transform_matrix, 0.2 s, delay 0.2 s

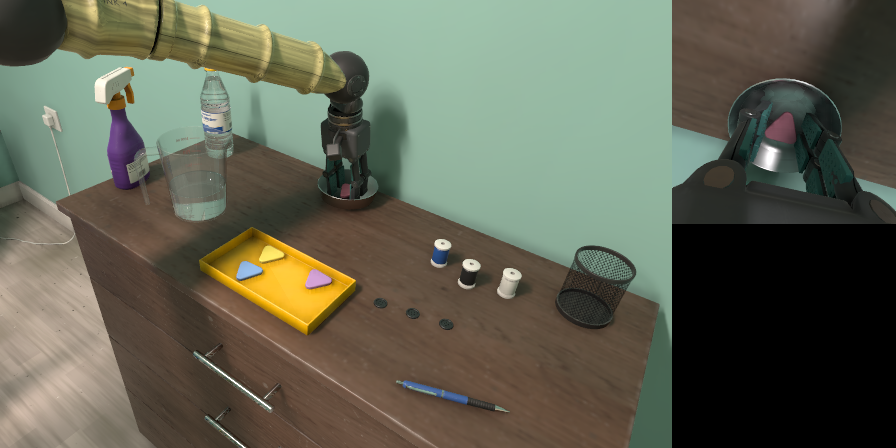R 1059 -376 30, 13 -2 -99, -3 100 -2, 42. Camera 351 -827 520, 68 46 -57, 59 -81 5
matrix: -0.991 -0.028 0.134 1.059 -0.030 0.999 -0.017 -0.376 -0.134 -0.020 -0.991 0.030; gripper: 0.042

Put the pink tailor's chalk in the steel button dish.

matrix: -0.991 -0.028 0.134 1.059 -0.030 0.999 -0.016 -0.376 -0.134 -0.020 -0.991 0.025; gripper: 0.057
